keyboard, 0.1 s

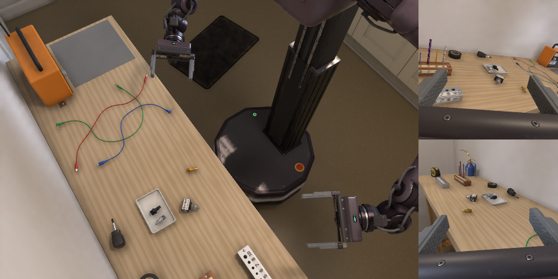R -115 943 722, -2 7 -100, -99 -16 1, 110. L 256 907 242, -100 7 -3, -5 -24 97, 110. Camera 1088, 1 89 46, 100 -1 0

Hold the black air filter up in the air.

R> f12 L> f12
